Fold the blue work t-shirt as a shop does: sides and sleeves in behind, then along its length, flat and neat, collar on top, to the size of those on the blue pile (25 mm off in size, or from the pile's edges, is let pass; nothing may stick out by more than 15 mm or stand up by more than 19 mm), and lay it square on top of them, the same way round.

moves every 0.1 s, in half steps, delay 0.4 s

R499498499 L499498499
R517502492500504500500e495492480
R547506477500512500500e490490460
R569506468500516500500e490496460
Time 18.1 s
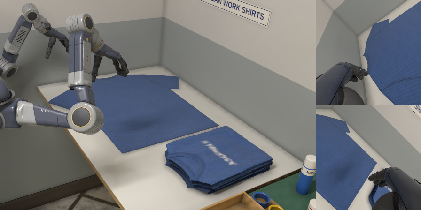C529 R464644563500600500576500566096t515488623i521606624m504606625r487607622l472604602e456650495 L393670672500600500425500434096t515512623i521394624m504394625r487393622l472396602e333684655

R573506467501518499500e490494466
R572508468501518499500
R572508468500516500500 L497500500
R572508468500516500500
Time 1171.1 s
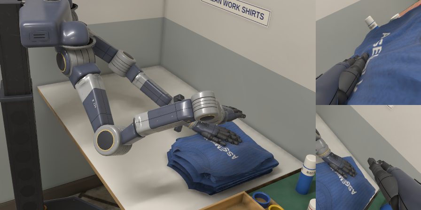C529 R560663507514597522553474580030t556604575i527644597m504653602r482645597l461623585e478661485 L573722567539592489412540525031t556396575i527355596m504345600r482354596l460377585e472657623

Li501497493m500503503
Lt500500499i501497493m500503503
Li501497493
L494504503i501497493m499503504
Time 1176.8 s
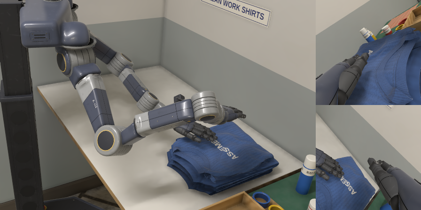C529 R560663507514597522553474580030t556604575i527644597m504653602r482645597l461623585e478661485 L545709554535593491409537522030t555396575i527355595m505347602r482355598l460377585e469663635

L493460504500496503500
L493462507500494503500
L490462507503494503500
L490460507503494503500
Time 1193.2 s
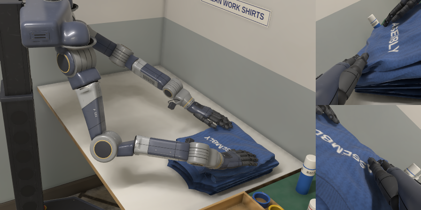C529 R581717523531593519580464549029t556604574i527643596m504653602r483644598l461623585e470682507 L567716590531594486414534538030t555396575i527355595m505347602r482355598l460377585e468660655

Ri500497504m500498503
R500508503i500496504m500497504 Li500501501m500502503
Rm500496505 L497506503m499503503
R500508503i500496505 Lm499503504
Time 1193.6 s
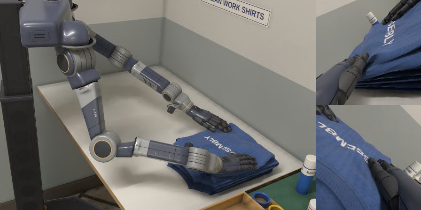C529 R581721523532593519579463548032t556604574i527646594m504655599r483645597l461623585e470683507 L566720590532594486414535538031t555396575i527354595m505346600r482355597l460377585e467662653

R501508501i500496505m500496505r500498502 L497504506i499503503m499503504r500502501
R501508501i500495506 Li499504503m500504504
R503508503m500496505r499498502 L497504506i499504503r500502502
Ri500495505m500496505r499499502
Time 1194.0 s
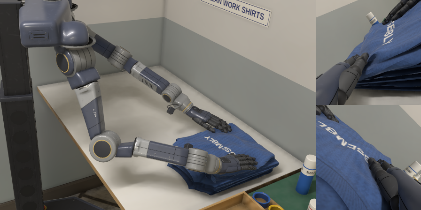C529 R582721523533592519579462548031t556604574i527645595m504655600r482646596l461623585e470683507 L566721590533593485415536538031t555396574i527355595m504345600r482354597l460377585e467662653

R503510503 L498506507i500503503m499504504
Li500503504
R501508504m499497503
R501510504m499496504 L497506508
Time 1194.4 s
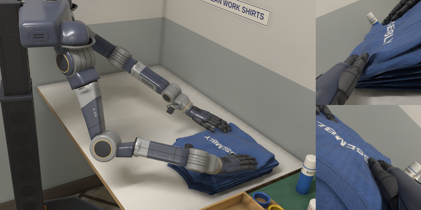C529 R582721523533592520579461548030t556604574i527644596m505654601r483645597l461623585e470683507 L566720590533593485415536538029t555396574i526357596m505346601r483355597l460377585e467662653

R503510503m499497503 Li500501502m499504504
Ri499496505m499496503 Li499501502r499501501
Ri498496505
Rm498496503 Lm499503504
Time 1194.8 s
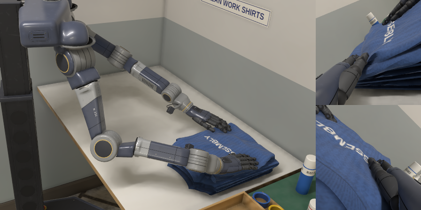C529 R583721523534592520579461548030t556604574i528643597m505654602r482645598l461623585e471682507 L566720591533593485415536538029t555396574i527358597m505346601r483355597l460377585e467662653

Rm498497504r500499500
hold
Li499501501m499504505
Rr501499501 Lr499500501
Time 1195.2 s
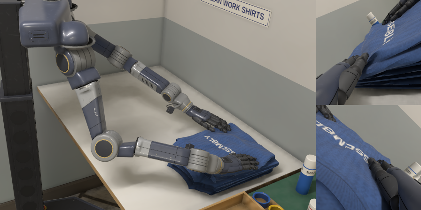C529 R583721524534592520578461548029t556604574i527644597m505653602r482645598l461623585e471682507 L566720591533593485415536538029t555396574i527357597m505347601r483355597l460377585e467662654

Rr501499501
hold
hold
R499502501 L498498504
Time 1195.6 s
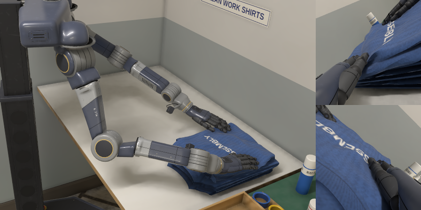C529 R583721524533592520578461548030t556604574i527644597m504653602r482645597l461623585e471682507 L566720591533593485415536538029t555396574i527357597m505346602r482356597l460377585e467662654

R499492501 L498488504t500501500
R499486501 L498480504i499501501m498504504
R499478501i499497503m499498502r500500501 L497474503t501500500m498503502
R499472501i499498501m499499501r500501500 L496468501t501500500i500499499r500500499
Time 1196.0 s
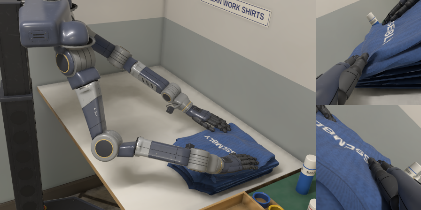C529 R583721524533592520578461548029t556604574i527644597m504653602r482645597l461623585e471682507 L566720591533593485415536538029t555396574i527357597m505346602r482355598l460377585e467662654

R496468501i499500500m499500500 L496466501m500498498r501500499
R494468500i500502498m500502498 L496464498500498500500i501499499m501496497e508484509
R494466500i501503497m501503497 L493464498501496501500m501497497
R493464498499498501500 L487464495501496501500m501499498
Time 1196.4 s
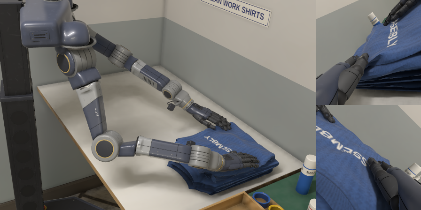C529 R583718524532593519579463549027t556604574i526641600m504651605r483644598l461623585e471682507 L566717592532594486414535538027t556397574i526358598m503350606r482355598l460377585e467661656

R492462497i501502498 L485464492501494501500
R489462497499496501500 L481464488500494503500m501501500
R487462495500496503500 L479464487499494501500m500501500
R487462493500496503500 L479464487500494500500m500497495
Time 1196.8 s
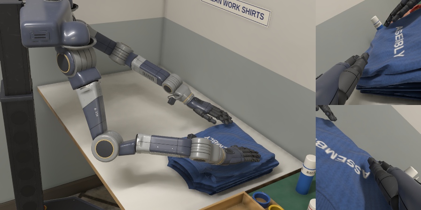C529 R583711524531593519580464549028t556604574i526642599m503652603r482645598l461623585e471681505 L566710591531594487413534537030t556396574i527357597m504346602r483355597l460377585e467659658

R486460494499494501500 L478466485501494501500
R486460494499490501500 L478466482501492501500
R485460492499490501500e509482478 L478466482500492503500
R483462491499490501500 L478466482500494503500
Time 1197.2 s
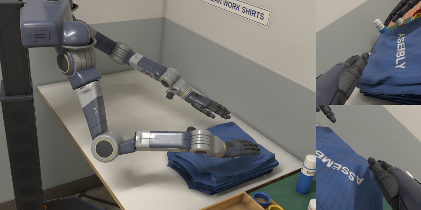C529 R581703523529594519579466551030t556604574i527644597m504653602r482645598l461623585e472680503 L563702589531594488411533533027t556396574i527357597m504352608r483355597l460377585e467659659

R483462491499488501500 L477466481501494501500
R483462491499488501500 L475466479501492501500e513486488
R482460490499490501500 L475466479500492503500m500501500
R482462490499490501500 L475468479500494503500m500497496
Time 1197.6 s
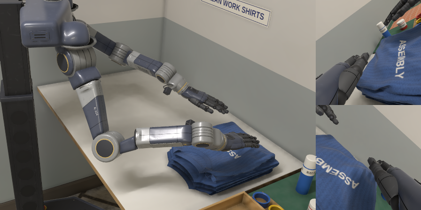C529 R578695521527594519576467556030t556604574i527644597m504653602r482645598l461623585e473677500 L558695585530595490409532528028t556396574i527357597m504350606r483355597l460377585e467659658

R480462491500488503500 L474470478501494501500
R481462488499490501500 L474470478501492501500
R481464488499490501500 L474470478500492503500
R481466488499490501500 L472472479500494503500
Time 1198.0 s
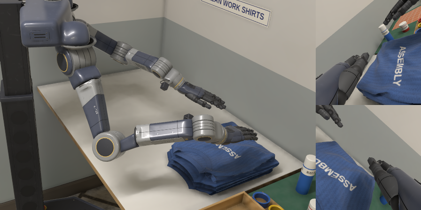C529 R575687518524595520571468562030t556604574i527644597m504653602r482645598l461623585e474674496 L554687581529595492407530523028t556396574i527357597m504350607r483355597l460377585e469657656

R481468488499490501500 L471474478503494503500
R481468488499490501500 L472476477501494501500
R479468489500490503500 L474476478500494503500
R479470487497492503500 L475478479500494503500e513484479
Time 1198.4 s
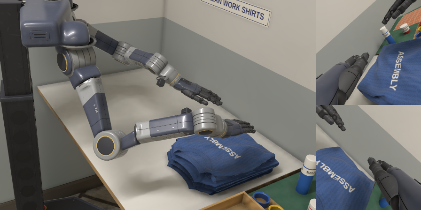C529 R571679516522595521567470568030t556604574i527644597m504653602r482645598l461623585e476671493 L548681576528596494406528518028t556396574i527357597m504350607r483355597l460377585e471656652

R481472488499492501500 L474480478501494501500
R481474488499492501500 L474482478501494501500
R480476491499492501500 L475484479
R482478490499492501500 L478486482501496501500
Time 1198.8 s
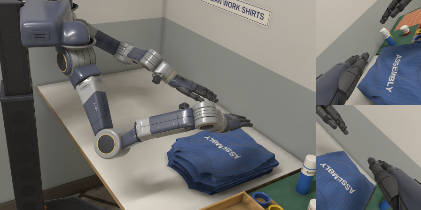C529 R567673513519596522561471573030t556604574i527644597m504653602r482645598l461623585e477667490 L543676571526596496404526513028t556396574i527357597m504350606r483355597l460377585e473654647

R483480491499494501500e500482486 L479486484501496501500
R485482492499494501500 L479488484499496501500
R485484492 L482490487499496501500
R489490497501498501500 L489494494
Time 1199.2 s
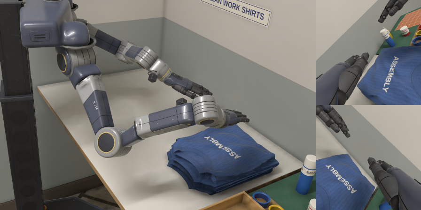C529 R563667510517596521557473577030t556604574i527644597m504653602r482645598l461623585e478664487 L538672566525597497404525510028t556396574i527357597m504350606r483355597l460377585e476651642

L494496500
hold
hold
R504504504
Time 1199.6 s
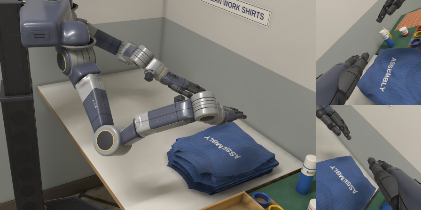C529 R560664508515597521554474580030t556604574i527644597m504653602r482645598l461623585e478661484 L534670562524597498403524506028t556396574i527357597m504350606r483355597l460377585e477650638

R510510507500504497500
R512516510500506497500
R512518513501506499500
R515520513501506499500
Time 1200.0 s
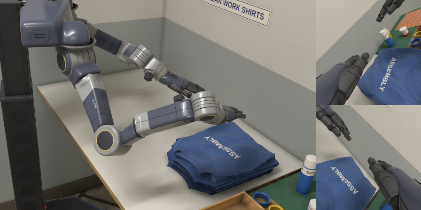C529 R560663508514597522554474580030t556604574i527644597m504653602r482645598l461623585e478661484 L534670562524597498403524506028t556396574i527357597m504350606r483355597l460377585e477650638

R515520513501506499500
R517522515501506499500
R517524515503508497500
R517526515502508496500
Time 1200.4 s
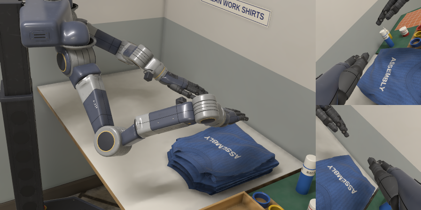C529 R563667509516596522556473578030t556604574i527644597m504653602r482645598l461623585e478663486 L534670562524597498403524506028t556396574i527357597m504350606r483355597l460377585e477650638

R518526516502508496500
R519528518501508499500
R519530518501510499500
R519532518502510496500
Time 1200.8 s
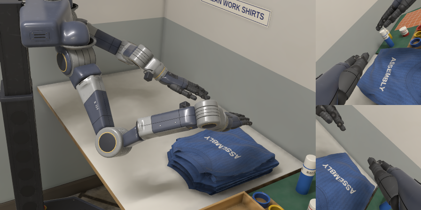C529 R567672512518596523560471575030t556604574i527644597m504653602r482645598l461623585e478666489 L534670562524597498403524506028t556396574i527357597m504350606r483355597l460377585e477650638

R518532519502508496500
R518532519503508497500
R519532518503510497500
R519534518502510496500e497514511
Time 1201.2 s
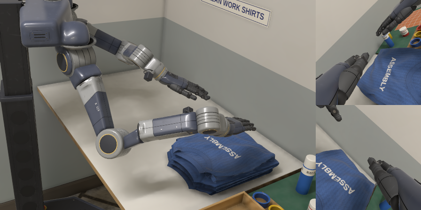C529 R572679516521595523564469570030t556604574i527644597m504653602r482645598l461623585e478669492 L534670562524597498403524506028t556396574i527357597m504350606r483355597l460377585e477650638

R518534519502510496500e495512513
R518534519503510497500
R518534519503510497500
R516536520502510496500
